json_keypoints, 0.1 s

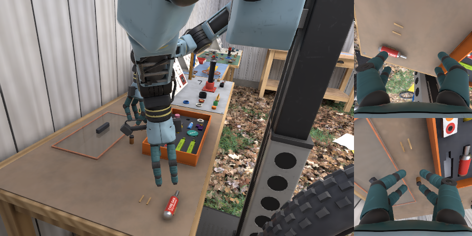R 389 73 76, 3 13 -99, -96 28 1, 25, tips 18 -21 131, 19 21 131, -19 21 131, -19 -21 131. L 191 284 81, -15 -6 -99, 43 -90 -1, 98, tips 18 57 131, 19 -57 131, -19 -57 131, -19 57 131. Base. Camera 36 707 422, 28 -86 -42, -94 -34 8
{"right": {"points": [385.6, 57.7, 194.8, 411.0, 66.5, 75.7, 367.3, 79.2, 76.0], "thumb": [18.3, -20.9, 130.9], "index": [18.6, 20.8, 130.9], "middle": [-18.6, 20.5, 130.9], "ring": [-18.6, -20.5, 130.8]}, "left": {"points": [209.6, 291.5, 199.6, 216.3, 230.5, 80.8, 166.0, 337.2, 81.8], "thumb": [18.4, 57.2, 131.2], "index": [18.6, -57.0, 131.0], "middle": [-18.6, -57.1, 131.4], "ring": [-18.6, 57.5, 131.2]}, "base": [0.0, 0.0, 0.000]}

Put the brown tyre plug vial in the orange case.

{"right": {"points": [386.0, 115.6, 180.1, 412.1, 125.3, 61.2, 368.7, 137.9, 61.3], "thumb": [18.3, -20.7, 130.8], "index": [18.6, 20.4, 130.8], "middle": [-18.6, 20.5, 131.0], "ring": [-18.6, -20.8, 130.8]}, "left": {"points": [182.0, 331.7, 183.0, 153.3, 268.2, 68.8, 136.5, 385.5, 69.2], "thumb": [18.4, 57.1, 130.9], "index": [18.6, -57.1, 131.1], "middle": [-18.6, -58.0, 130.9], "ring": [-18.6, 57.1, 131.1]}, "base": [-0.1, 0.2, 0.000]}
